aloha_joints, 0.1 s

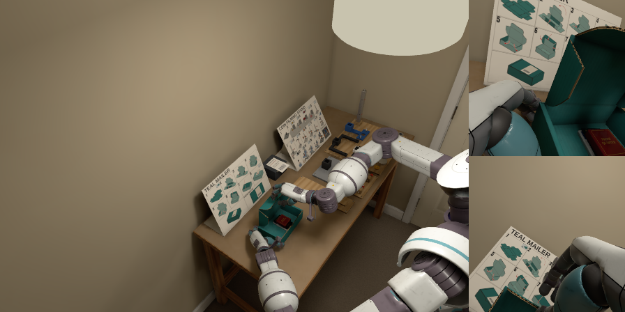R joints 96 23 -95 113 1 -82 92, 731 129 233, 59 9 -80, 79 12 59, 17, tips 22 39 153, 30 76 154, 6 76 154. L joints 49 55 -52 98 68 -23 50, 726 206 25, 8 -74 -67, -99 -11 -1, 119, tips 21 20 148, 30 -133 151, 6 -130 154. Torso joints 511. Base. Camera 35 973 1493, 56 -49 -66, -71 -70 -8
[0.862, 0.968, -0.902, 1.709, 1.186, -0.395, 0.881, 1.00, 0.021, 0.020, 0.148, 0.030, -0.133, 0.151, 0.006, -0.130, 0.154, 1.673, 0.401, -1.663, 1.976, 0.022, -1.427, 1.609, 0.14, 0.022, 0.039, 0.153, 0.030, 0.076, 0.154, 0.006, 0.076, 0.154, 0.511, 0.000, 0.000, 0.000]

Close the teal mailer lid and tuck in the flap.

[0.862, 0.968, -0.903, 1.708, 1.184, -0.395, 0.878, 0.98, 0.020, -0.005, 0.152, 0.031, -0.109, 0.157, 0.005, -0.115, 0.155, 1.730, 0.385, -1.592, 1.908, 0.297, -1.384, 1.505, 0.14, 0.022, 0.039, 0.154, 0.030, 0.077, 0.154, 0.006, 0.076, 0.155, 0.511, 0.000, 0.000, 0.000]
